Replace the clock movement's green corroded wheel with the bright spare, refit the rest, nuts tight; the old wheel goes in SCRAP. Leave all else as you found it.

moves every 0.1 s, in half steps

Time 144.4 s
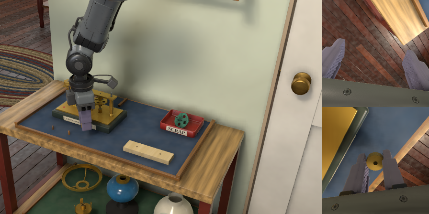C530 R455664512507600505541502409026e480542464 L372627571514599493530489405094e293546590

R530428535509410473500
R531440537504402472500
R529450538496400475500
R529458538489398479500e504478502
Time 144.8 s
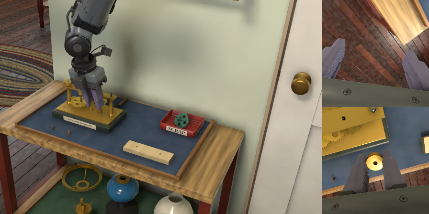C530 R462651520518597515591489460026e481535459 L372627571514599493530489405094e293546590

R528466536484398482500
R525470536479398486500
R523476533477398493500
R524480532474400500500
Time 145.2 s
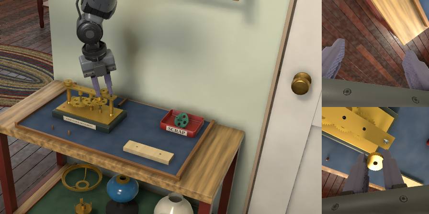C530 R468645527515598513591481537026e482533462 L372627571514599493530489405094e293546590

R523486530473402508500
R518494527474410512500
R513504520481432512500
R507512512487456510500
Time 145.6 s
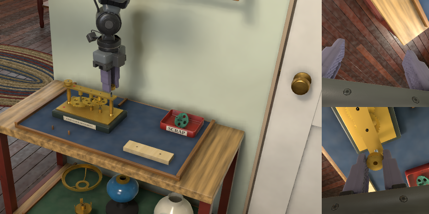C530 R471644532502600502555497583026e482533470 L372627571514599493530489405094e293546590

R504512505492478506500e498500524
Re500496513
hold
hold
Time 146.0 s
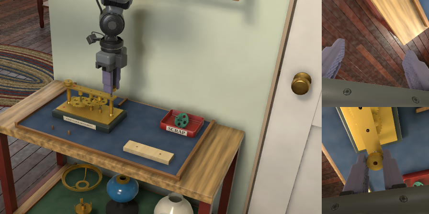C530 R472645533500600499550500587026e482533474 L372627571514599493530489405094e293546590

hold
R500504500
R500508500
R500510500501498502500
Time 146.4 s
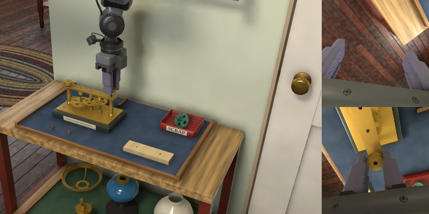C530 R472647533500600499550500587026e482533474 L372627571514599493530489405094e293546590

R500510500
R500510500502500499500
R500510500
R500510500
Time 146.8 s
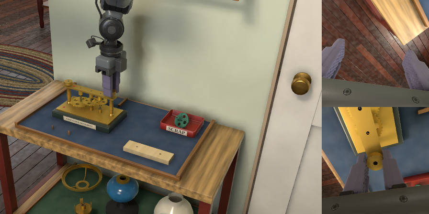C530 R471649533500600500549500587026e481534475 L372627571514599493530489405094e293546590

R500510500
hold
hold
hold
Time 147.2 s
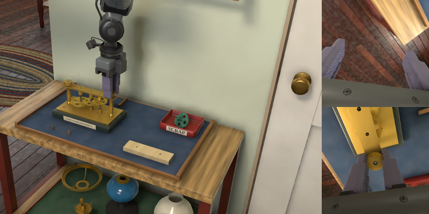C530 R471650533500600500549499587026e481535475 L372627571514599493530489405094e293546590

R502500499500550500500
R502500499500600500500
R502500499500618500500
R502500499500618500500
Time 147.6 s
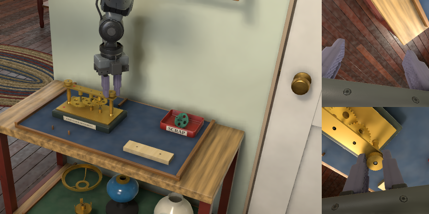C530 R471650533500600500594500534026e481536474 L372627571514599493530489405094e293546590

R500500500500618500500
R500500500500620500500e500500500
R499500498501620502500
R499500498501618502500
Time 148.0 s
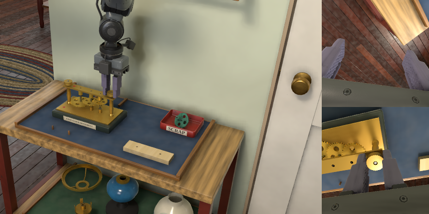C530 R472650533500600501585500448026e481537473 L372627571514599493530489405094e293546590

R499500498500618500500
R499500498498620501500
R499500498500618503500
R499500498500618500500
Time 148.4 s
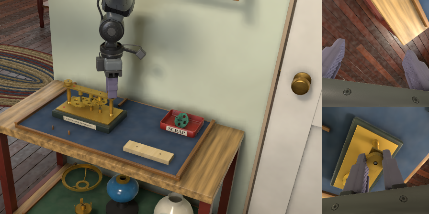C530 R472650533500600500513500401026e481539472 L372627571514599493530489405094e293546590

R499500498500618500500
R500500500500620500500e499504498
R500500500500620500500
R498500501500618500500
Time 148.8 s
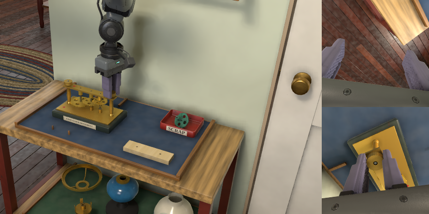C530 R472650533500600500430500428026e480541471 L372627571514599493530489405094e293545590

R498500501500618500500
R500500500501620502500e500500497
R500500500501618502500
R500500500500618500500
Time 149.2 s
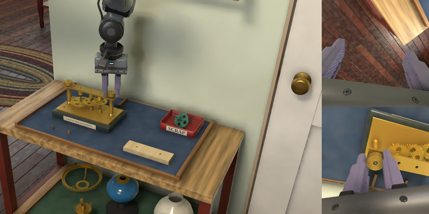C530 R472650533500600500400500509026e480542471 L372627571514599493530489405094e293546590

R500500500500620500500
R500500500500612500500
R500500500500568500500
R501500502500524500500
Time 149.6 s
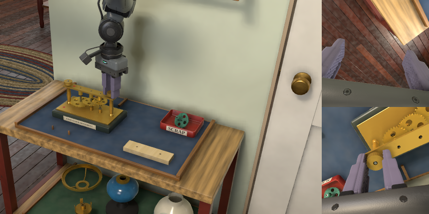C530 R471650533500600500426500567026e480543470 L372627571514599493530489405094e293546590

hold
hold
R500500500500500500510
R500500500500500500509
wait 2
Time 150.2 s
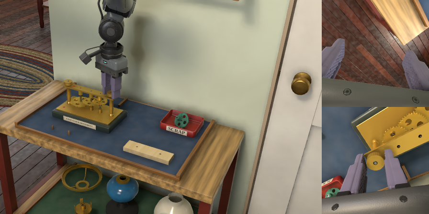C530 R471650533500600500426500568036e480543470 L372627571514599493530489405094e293546590

R500500500500492500500
R500500500500450500500
R500500500500406500500
R500500500500386500500e502490506
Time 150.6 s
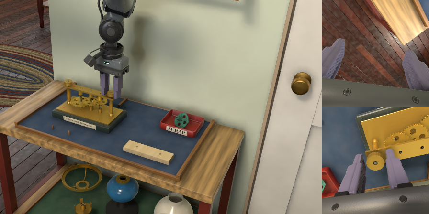C530 R471650533500600500407500537035e480543470 L372627571514599493530489405094e293546590

R500500500500382500500
R501500502500382500500
R500500500500382500500
R500500500500380500500
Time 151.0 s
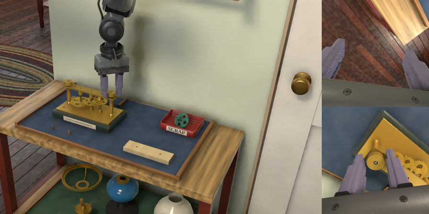C530 R472650533500600500413500451035e480541471 L372627571514599493530489405094e293545590

R500500500500380500500e503486508
R500500500500382500500
R500498500500382500500
R499500498500382500500
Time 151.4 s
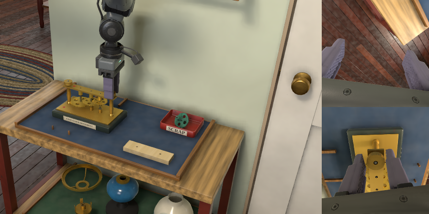C530 R472650533500600500485500401035e481539472 L372627571514599493530489405094e293546590

R500500500500382500500
R500500500500382500500
R500500500500380500500
R500500500500380500500
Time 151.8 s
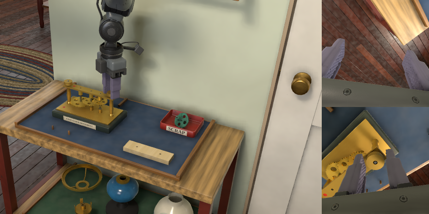C530 R471650533500600500568500427035e481539473 L372627571514599493530489405094e293546590

R500500500500382500500e502488506
R500500500500382500500
R501498502500382500500
R500500500501382502500
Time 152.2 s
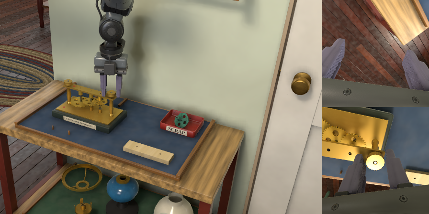C530 R472650533500600500600500507035e481537474 L372627571514599493530489405094e293546590

R500500500501382502500
R500500497500380500500
R500500500500388500500e500490507
R498500501500432500500
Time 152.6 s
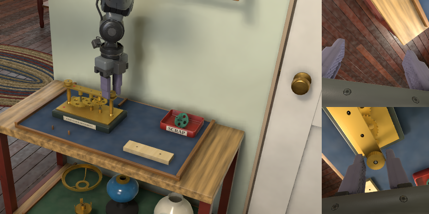C530 R471650533500600500558500581035e481535475 L372627571514599493530489405094e293545590

R500500503500476500500
hold
hold
R500498500500500500466
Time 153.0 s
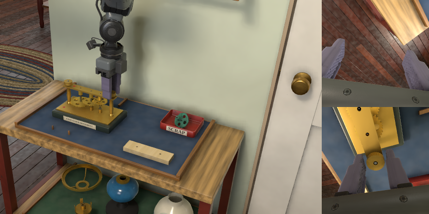C530 R471650533500600500549500587035e481535475 L372627571514599493530489405094e293545590

hold
hold
hold
R500500500500510500500
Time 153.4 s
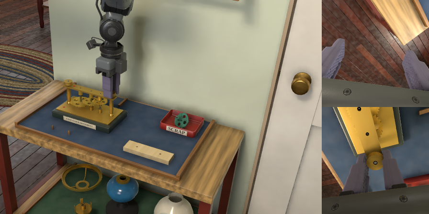C530 R471650533500600500550500587026e481535475 L372627571514599493530489405094e293545590

R502500499500550500500
R502500499500594500500
R502500499500616500500
R502500499500618500500
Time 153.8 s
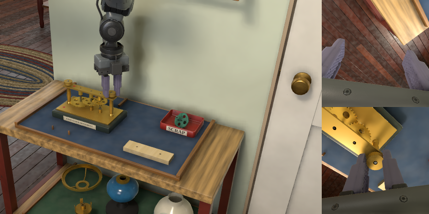C530 R471650533500600500594500534026e481536474 L372627571514599493530489405094e293545590

R502500499500618500500e500502497
R502500499500620500500
R500500500500620500500
R500500500500618500500
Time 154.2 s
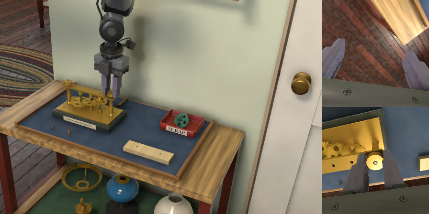C530 R472650533500600500585500448026e481537473 L372627571514599493530489405094e293546590

R500500500500618500500
R500500500500618500500
R500500500500618500500
R500500500500620500500e500502500
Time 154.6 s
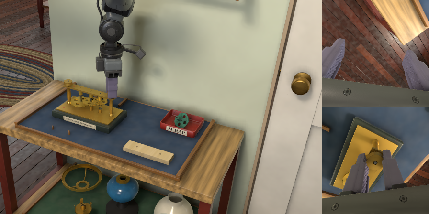C530 R472650533500600500513500401026e481540472 L372627571514599493530489405094e293546590

R500500500500620500500
R500500500500618500500
R500500500500618500500
R500500500500620500500
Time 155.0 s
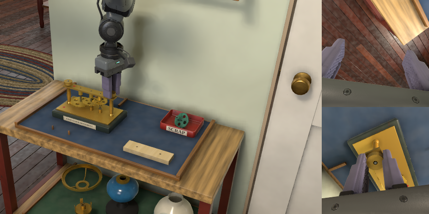C530 R472650533500600500430500428026e480541471 L372627571514599493530489405094e293546590

R500500500500620500500
R500500500500618500500e499502498
R500500500500618500500
R500500500500620500500
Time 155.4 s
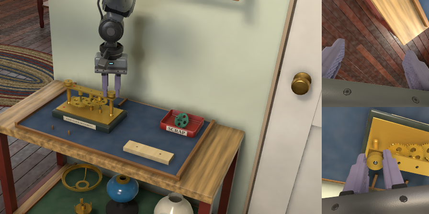C530 R472650533500600500400500510026e480542471 L372627571514599493530489405094e293545590

R500500500500620500500
R500500500500610500500
R500500500500568500500
R500500500500524500500
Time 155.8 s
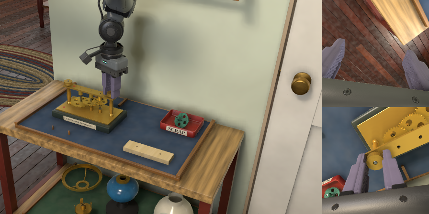C530 R471650533500600500426500567026e480544470 L372627571514599493530489405094e293545590

hold
hold
R500500500500500500510
R500500500500500500508
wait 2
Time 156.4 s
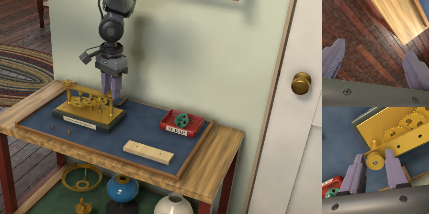C530 R471650533500600500426500568034e480544470 L372627571514599493530489405094e293545590

hold
hold
R500500500500474500500
R500500500500426500500e502492503
R500500500500392500500
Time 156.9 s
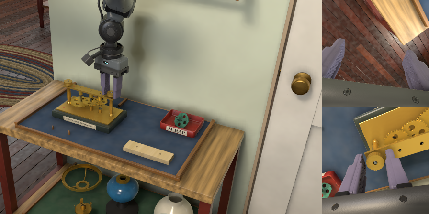C530 R471650533500600500412500547034e480543470 L372628571514599493530489405094e293546590

R501500502500384500500
R500500500500382500500
R500500500500380500500e502488503
R500500500500380500500
